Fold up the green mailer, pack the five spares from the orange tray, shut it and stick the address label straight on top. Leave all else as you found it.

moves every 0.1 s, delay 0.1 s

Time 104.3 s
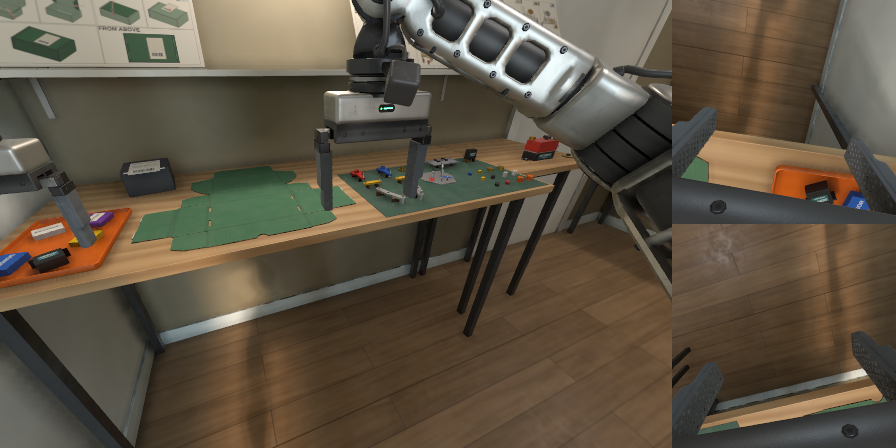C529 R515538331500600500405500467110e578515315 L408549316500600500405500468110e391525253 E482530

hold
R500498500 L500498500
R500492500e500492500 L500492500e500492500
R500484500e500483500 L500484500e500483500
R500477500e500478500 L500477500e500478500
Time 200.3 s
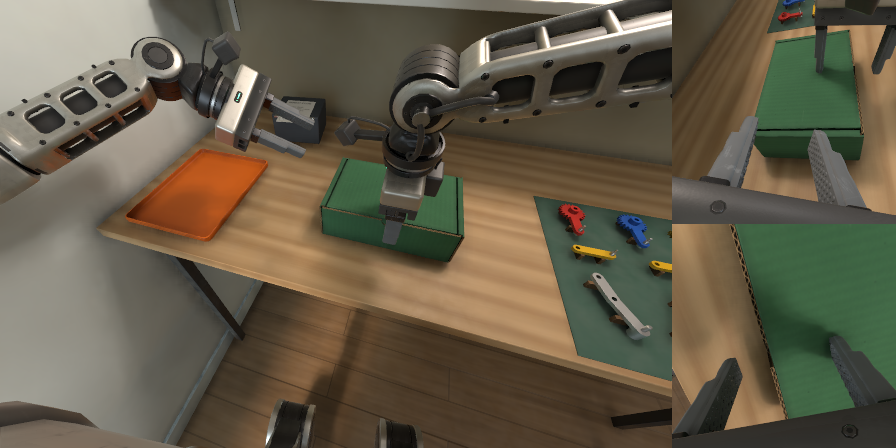C548 R527581324504599516526484595076e588505289 L492560350588548500477543413044e400546293 E509549

hold
L500501500
hold
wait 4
L500501501
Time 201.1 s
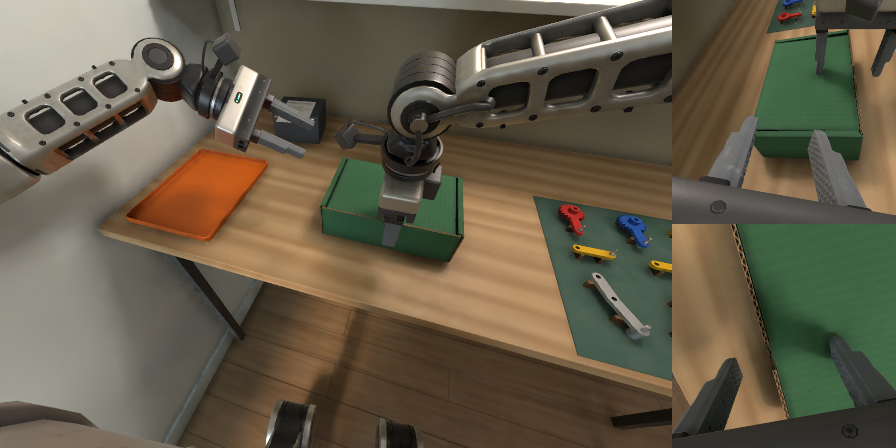C548 R527581324505599516526483595076e588505289 L491560350588548500477543413044e400546294 E509549

hold
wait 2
R501482503501498500487 L493510522509495501495
R503462507502495499480e503480490 L487519543518490503491
R506461510502487497500 L484521550522489503500
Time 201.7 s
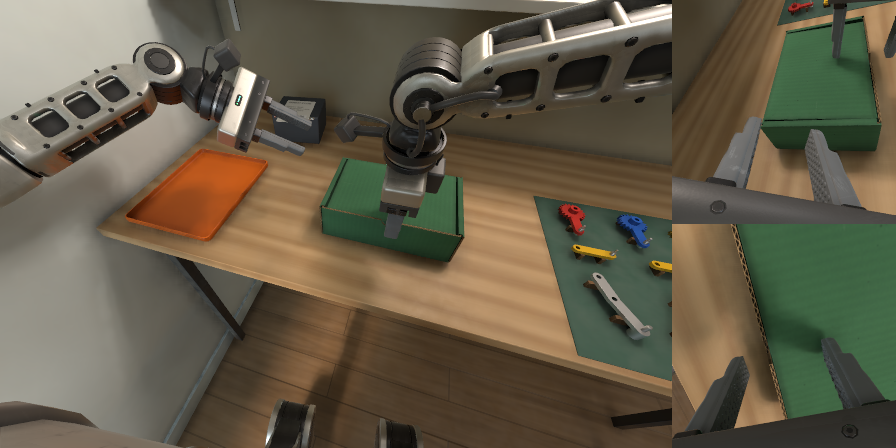C548 R528573325505598518522481596056e589500287 L489564359586549513482553417035e400548293 E509549

R509472511501479496495 L484520550523489503495e504507501
R511483513499473496500 L484521551522488503500e505507502
R512488513498468495495 L484521551522488504496e509512503
R513491513497466494500 L483521550523488504500e513518504
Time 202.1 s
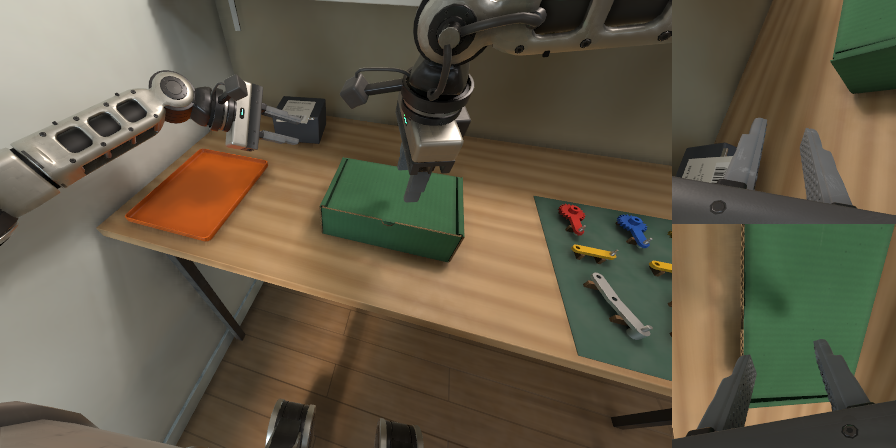C548 R532564330504598519483482597046e592499284 L481573381579544542491577437026e403552294 E509549

R513491513497466494495 L485518547522489503500e516519504
R513492513498466494500 L490511529513493502500
R513492513498466494495 L497504510
R513491513497466494500 L499500502501499500500
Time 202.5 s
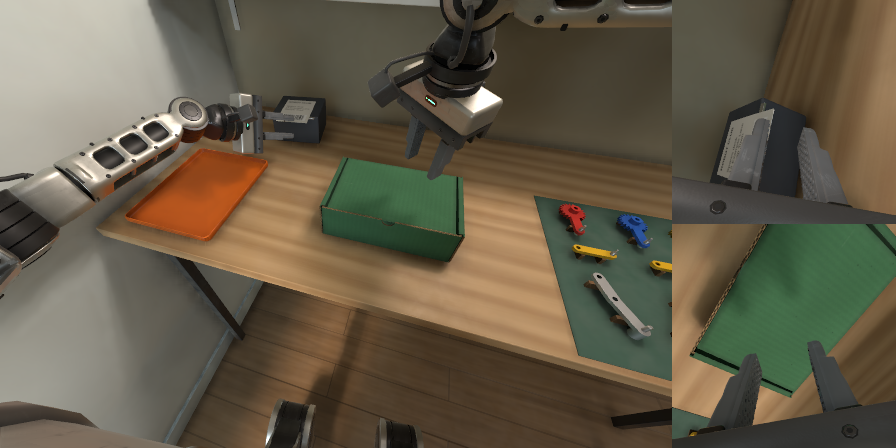C548 R537561335503598517441488580036e594501284 L477578393573536558493588453026e408557295 E509549

R513491513497467494495
R513492513498466495500 L500500500
R514491513498466495495
R514491513498466494500
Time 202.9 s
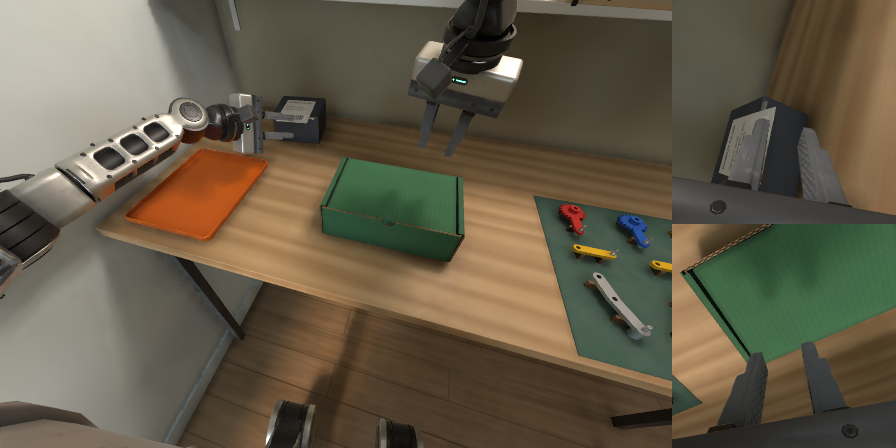C548 R543557341502599515409496541026e595503285 L477578394573536558494588453026e408557295 E509549

R512492512498468494500
R507495507498480496500
R502498503
hold
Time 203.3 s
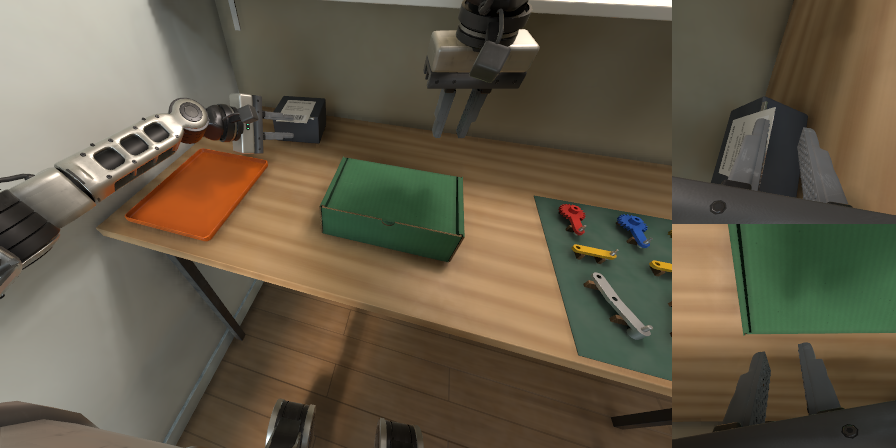C548 R547554345504599513400503505026e594504285 L477578394573536558494588453026e408557295 E509549

hold
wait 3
L501500499
hold
hold
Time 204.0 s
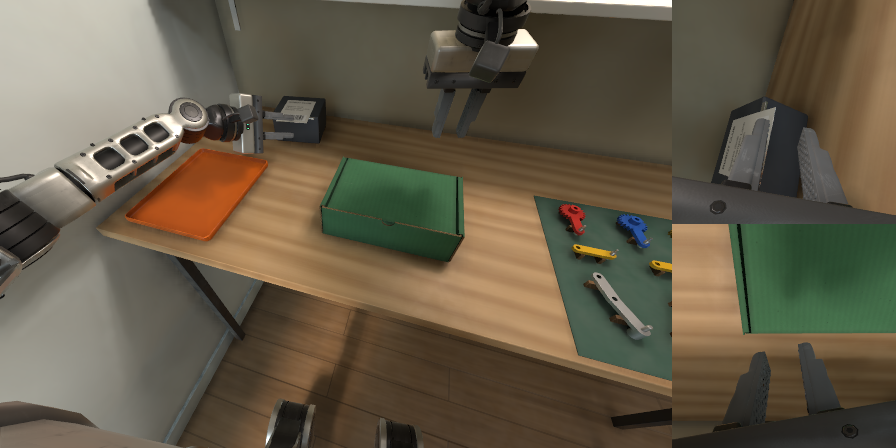C548 R547554345504599513400503505026e594504285 L477578393573536558494588453026e408557295 E509549

hold
L501501511
L503501522
L505499525
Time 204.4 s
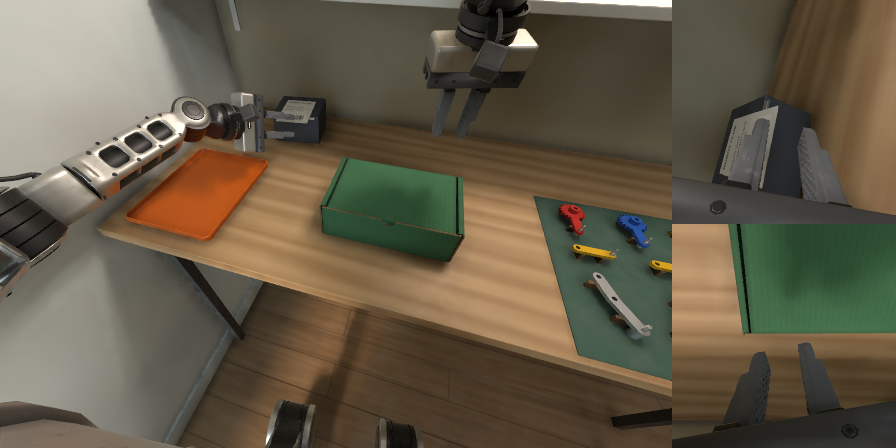C548 R547554345504599513400503505026e594504286 L478578397573536558494588453026e409557297 E509549

L504498521500500500496
L502494513
L500492506
L500494502
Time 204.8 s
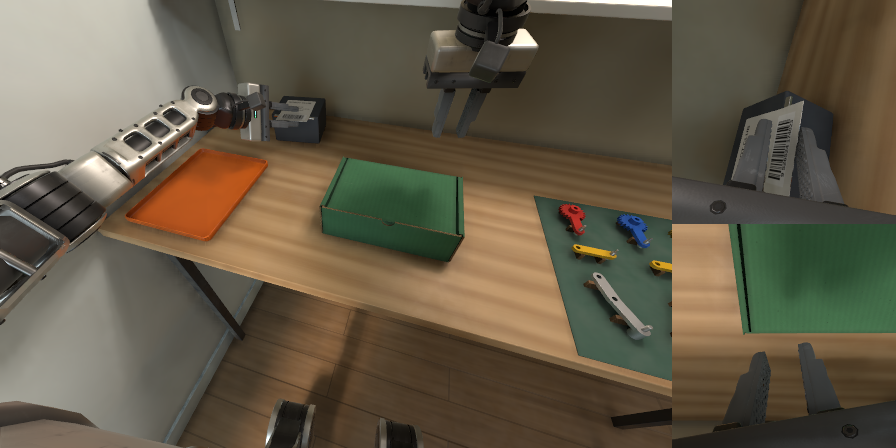C548 R547554345504599513400503505026e594504285 L479576404573536558494588453022e419557303 E509549

hold
hold
L500500500500500500478
hold
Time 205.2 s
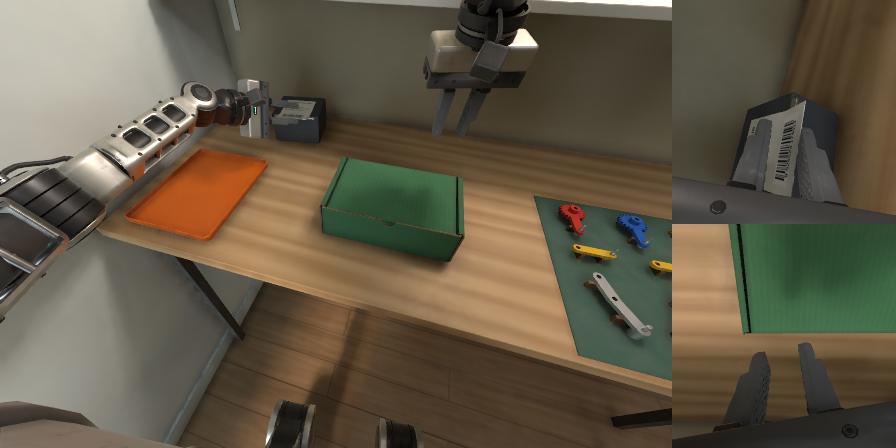C548 R547554345504599513400503505026e594504285 L479575404573536558494588453011e419556303 E509549

hold
hold
hold
hold
L500487501
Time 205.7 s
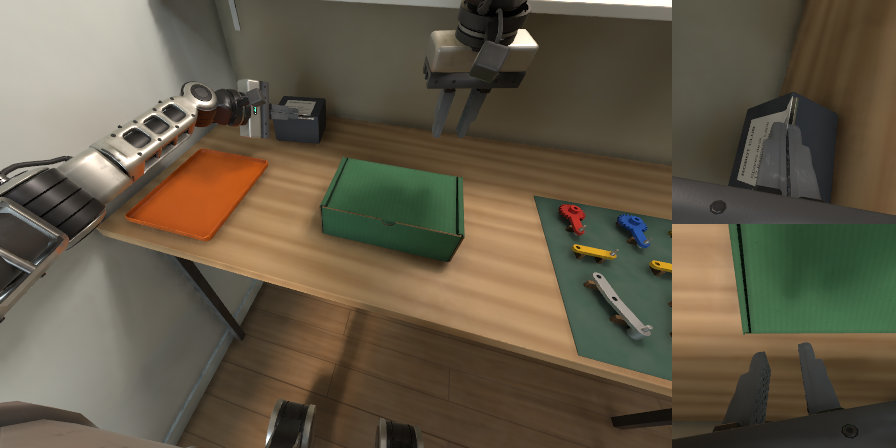C548 R547554345504599513400503505026e594504285 L479575404573536558494588453000e419556303 E509549

L500473500
L501463492
L503462483e477481494
Re500497498 L512470473501501500500
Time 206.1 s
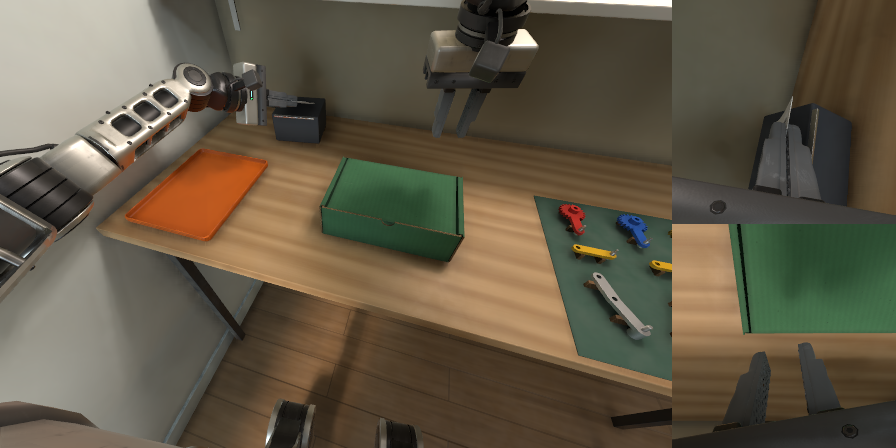C548 R547554345504599513400503505026e594504285 L479565403573536558494588453000e416552303 E509549

L523482463500502500500
L534492456500503500500
L539499452500503500500
L542502450500504500500
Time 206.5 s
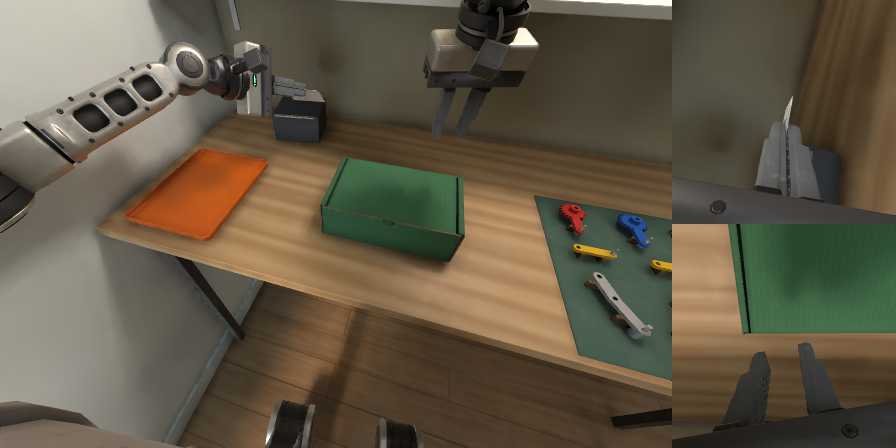C548 R547554345504599513400503505026e594503285 L491556385574536556492588454000e405545298 E509549

L542502450500504499500
L542502450499504499500
L542503450499504500500
L542502451500503500500
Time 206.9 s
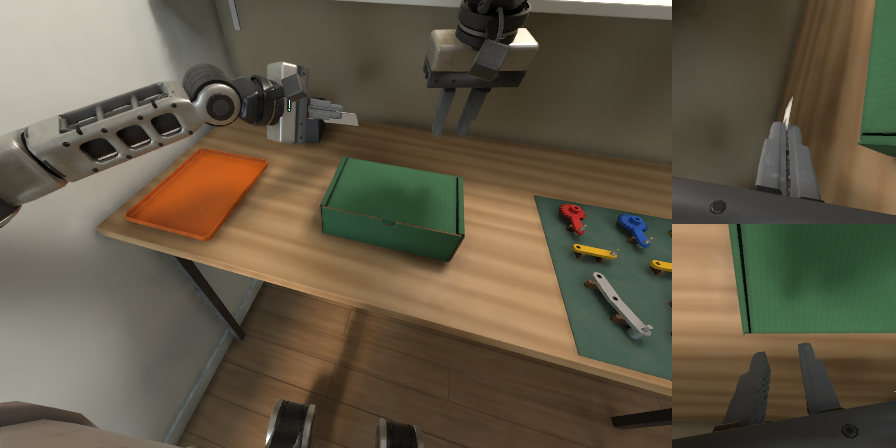C548 R547554345504599513400503505026e594503285 L507557366577536553490588454000e405546298 E509549

L541502451500503500500
L541502451500503500500
L538502454500503500500e527518508
L524501472
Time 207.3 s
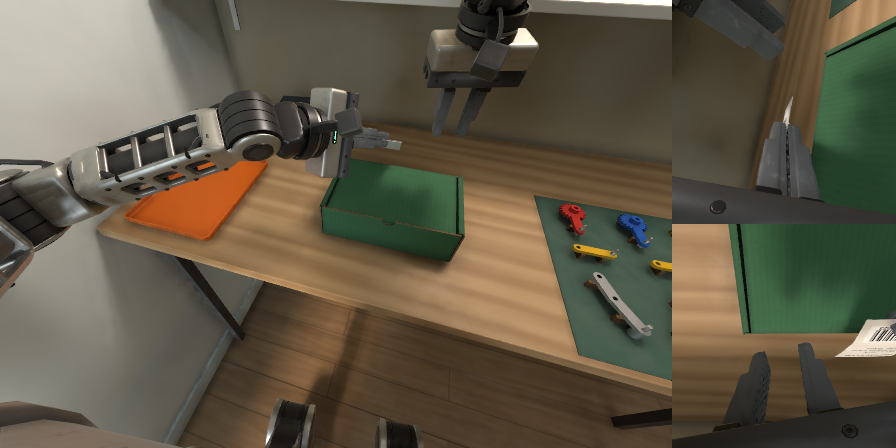C548 R547554345504599513400503505026e594503285 L527558342580536549488588455000e417557301 E509549

L508500491
L500500499
hold
R498502501 L499503499
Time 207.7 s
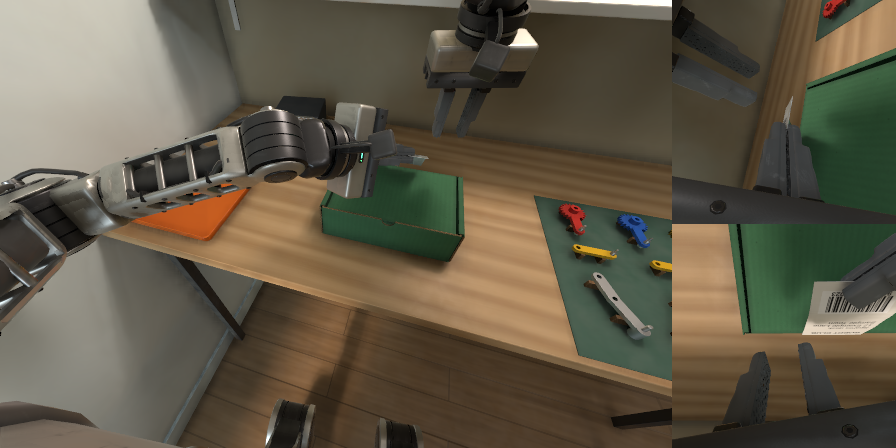C548 R547554345504599513400503505026e594503285 L531559337580536548487588455000e418558302 E509549

R488514508500501500500 L497517491
R477527515 L495532483
R473534515500501500500 L495534483
R476534513 L496528487e493515486
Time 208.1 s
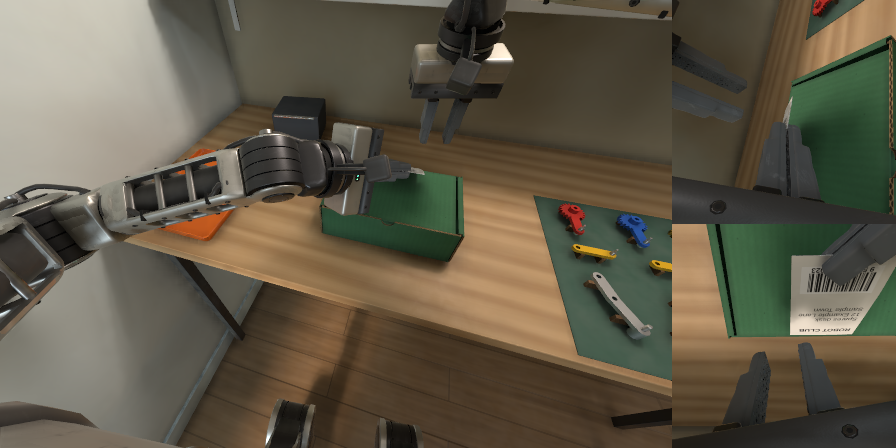C548 R542560349504599513400503506026e589506289 L530566333580536548487588455000e417563298 E509549

R484532508 L498520492
R490530505 L499514497
R495525502 L500507499
R499519500 L500502500500500500514
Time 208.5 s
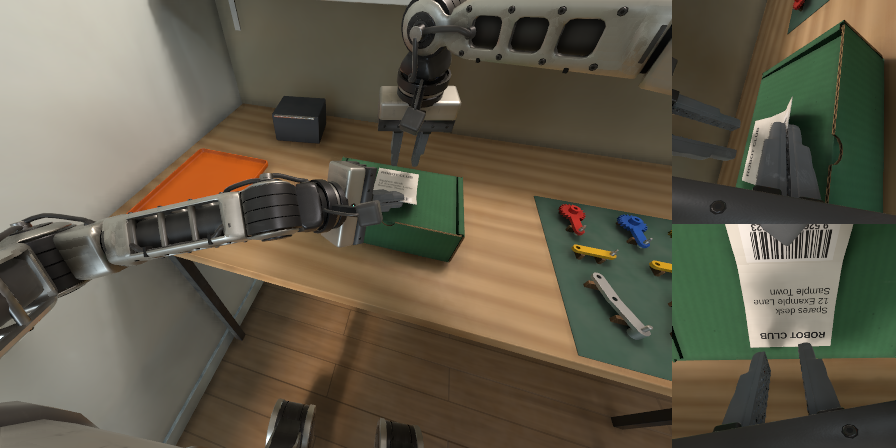C548 R534574352504599513400503507026e582513294 L529575330580536548487588455000e415568294 E509549

R500510500 L500498500500500500508
L501497501500500500504
L501498501
L500497502
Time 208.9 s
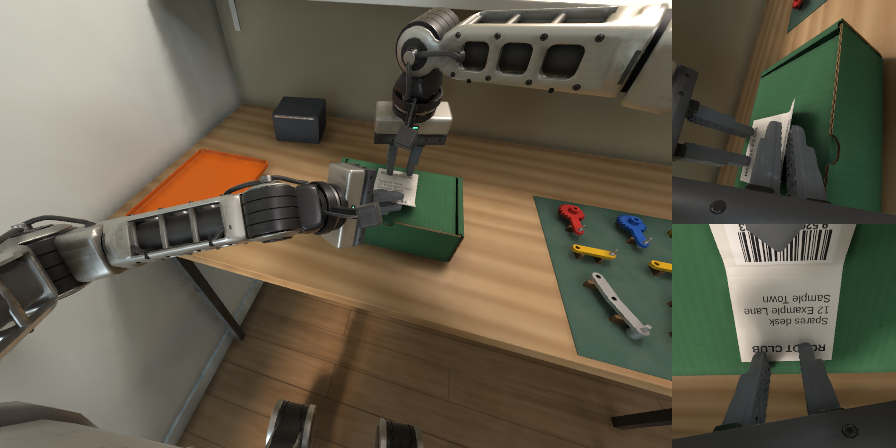C548 R533579353504599514400503507026e582515294 L529575330580536548487588455012e415568294 E509549

hold
L500499501
hold
hold
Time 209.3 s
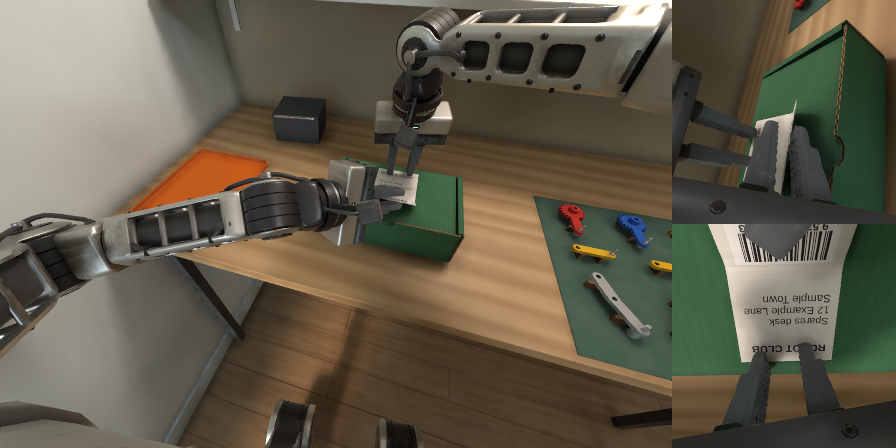C548 R533578353504599514400503507026e582515294 L529574330580536548487588455012e415568294 E509549

hold
hold
L495500486499500500500
L490500471497500500500
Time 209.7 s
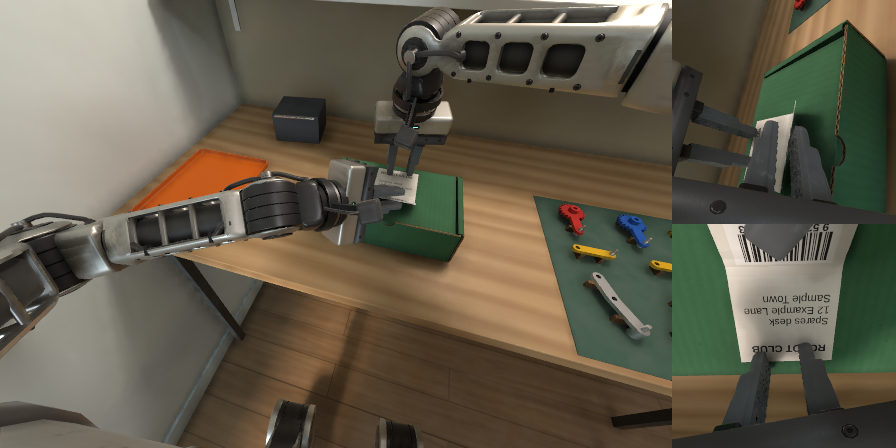C548 R533578353503599513400503507026e582515294 L529574328580536548487588455012e414568293 E509549

L488502468496500501500e489503490
L490508473494500502500e492506489
L495522485489500503500e498510490
R500504498 L499532497485500504500e502507496
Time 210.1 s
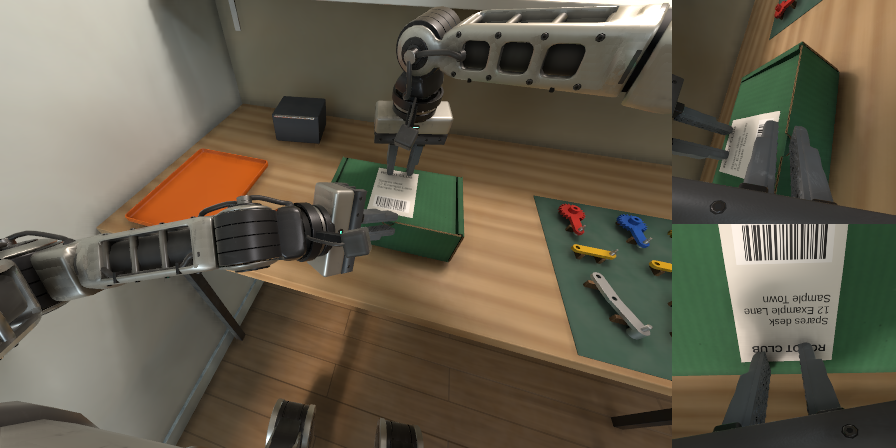C548 R534578353504599514400503507026e582515294 L525578317579543544485583446012e411572288 E509549

R498505489 L501524502489501503500e502502500
R495505479 Le501499501
R493505473
R492506472
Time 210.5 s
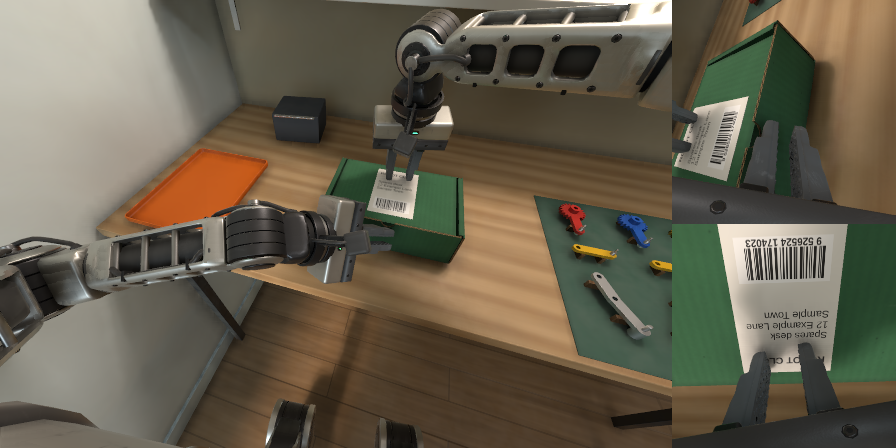C548 R532578346504599515400503507026e585514293 L525584317578549538483576438012e411572288 E509549

R492506472
R493506472e505495497
R493505473e504494497
R493505473e504495497
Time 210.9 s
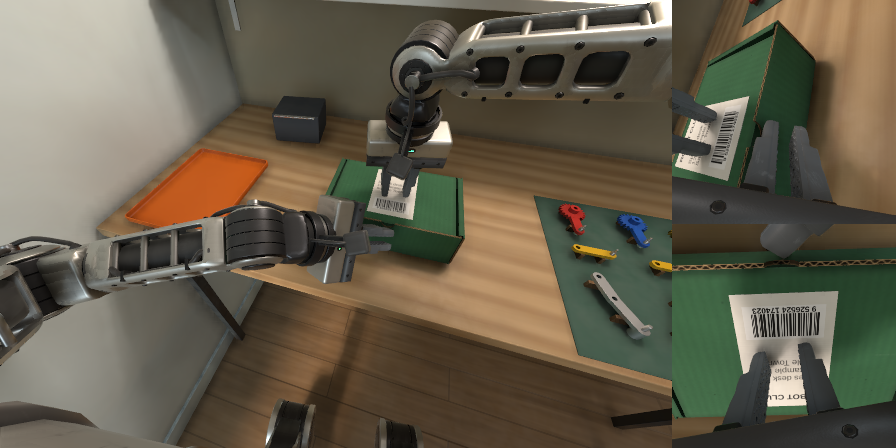C548 R529579336504599515400503507026e588511291 L525584316578549538483576438011e411572288 E509549

R496505482
hold
hold
hold
R502488498 L497487496498500501500
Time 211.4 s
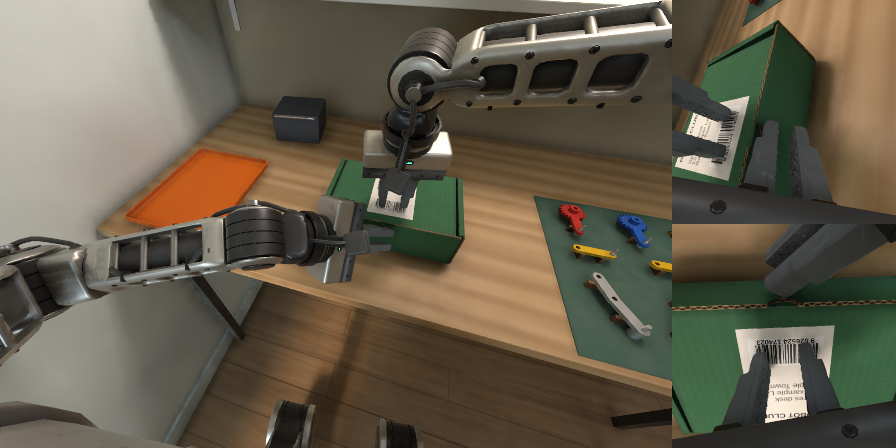C548 R528579332504599515400503507026e588510291 L525584317578549539483577438012e411572288 E509549

R506471498499500500509 L493473494495500502512
R517464498501502500500 L483469501495500502500
R529470494501504500512 L473472513496500501516
R540475490501506501500 L464474525
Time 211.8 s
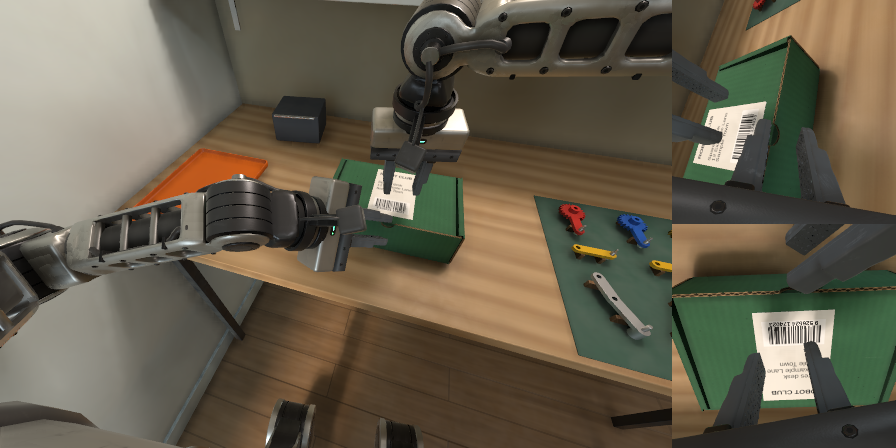C548 R533568330504599515400503509046e595505286 L519574317577553536481572434036e406562291 E509549

R548479487501507501512 L459475533499500500516
R551480487501507500500 L457475536
R550480487501507500512e534496465 L456475536499500500516
R550480486501507500500e531497463 L456475536
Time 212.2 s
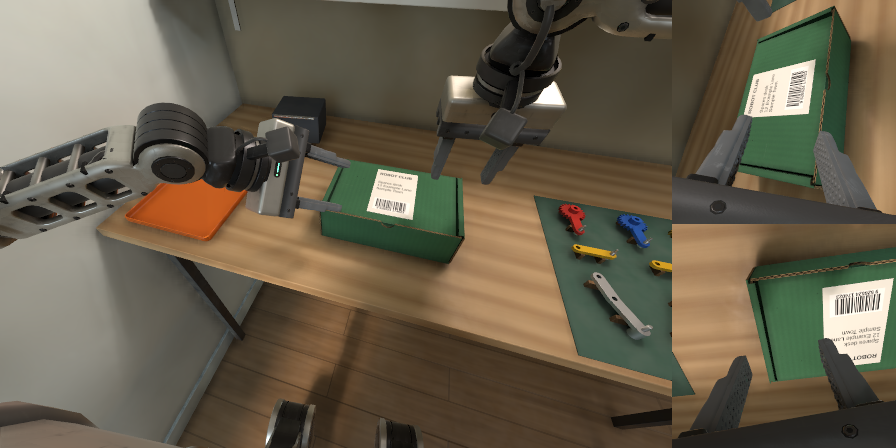C548 R551559326504599516402501518058e608504276 L503564329577554535481571433054e395551286 E509549

R547482487501507501500e527501465 L459477533
R530490492500505500500 L475486520
R510497497 L492495506
hold
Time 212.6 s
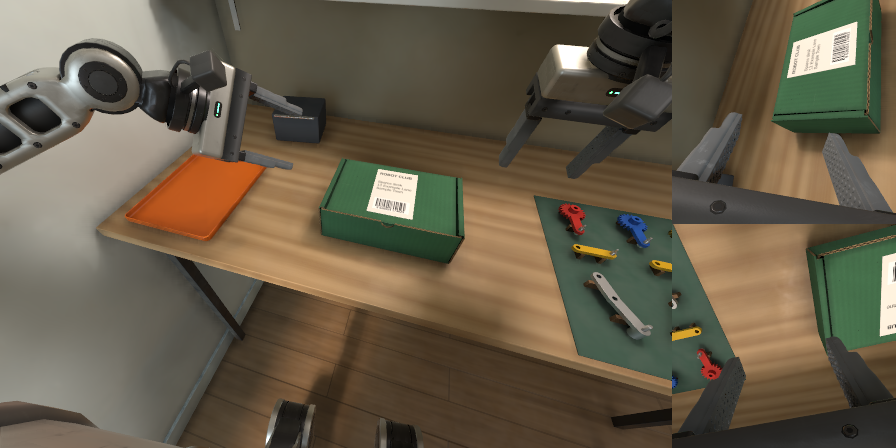C548 R569552321504598517404499527070e619504262 L487555342577554535481571432070e389544281 E509549

hold
hold
hold
L500501500
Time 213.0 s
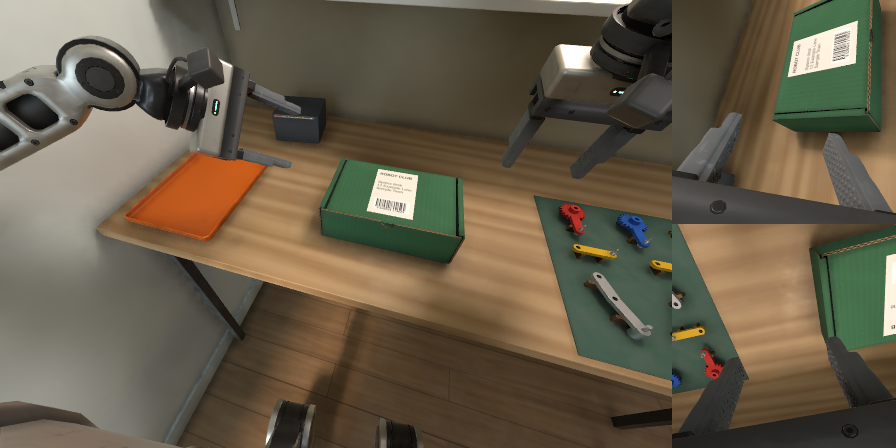C548 R569552321505598517404500527070e619503262 L487554342577554535481571432070e389543281 E509549

hold
hold
hold
hold
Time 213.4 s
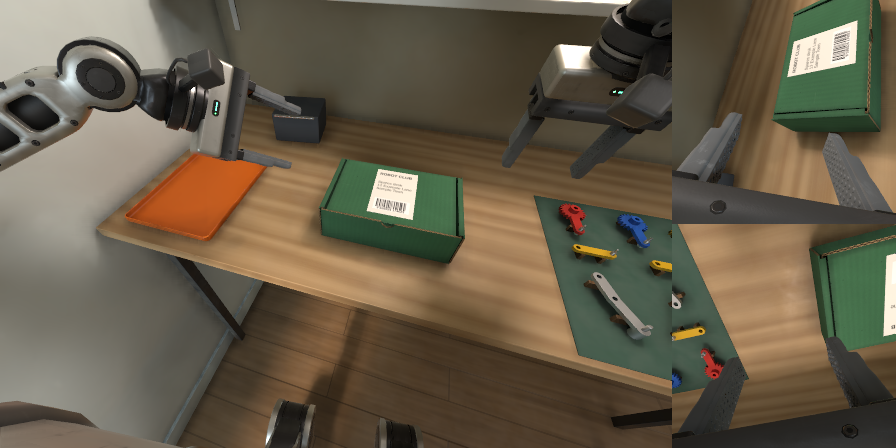C548 R569552321505598517404500527070e619503262 L487555342577554535481571432070e389544281 E509549

hold
hold
hold
hold
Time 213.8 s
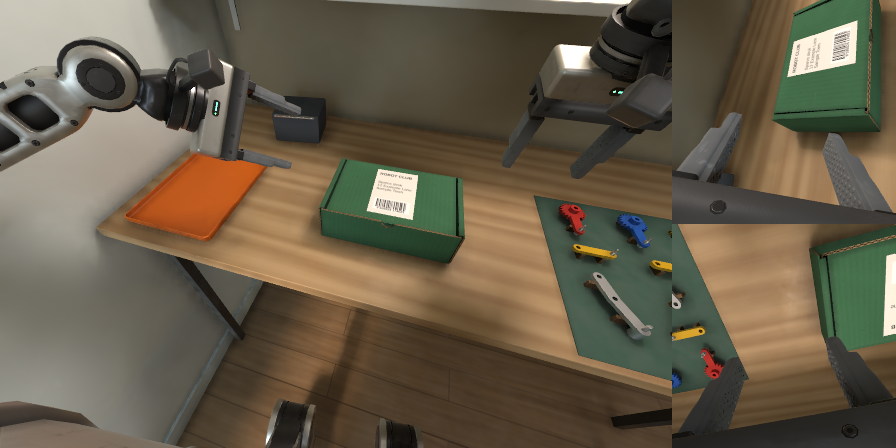C548 R569552321505598517404500527070e619503262 L487555342577554535481571432070e389544281 E509549

done
